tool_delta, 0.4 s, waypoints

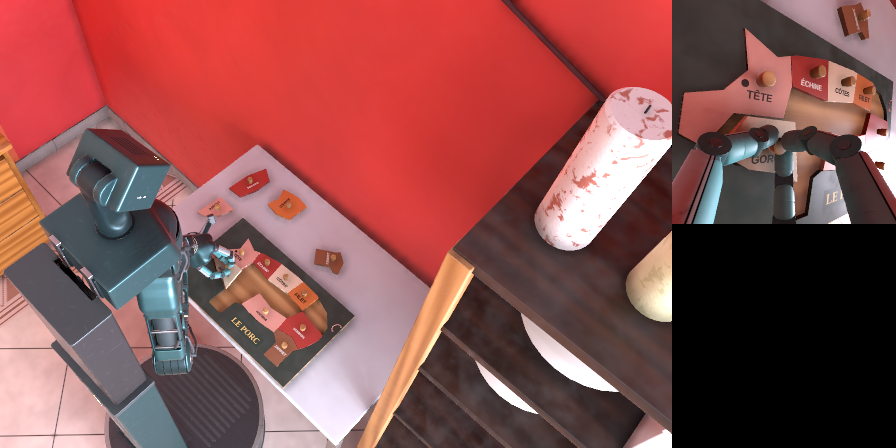R -177 1683 860, 65 76 1, 40 -33 -85, 8, tips 0 -15 152, 5 3 147, -14 8 152. Base. Camera 1736, 7 86 51, 100 -8 0

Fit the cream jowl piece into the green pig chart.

R494491505500502499492t499510495i498498499m511489493 B500500500
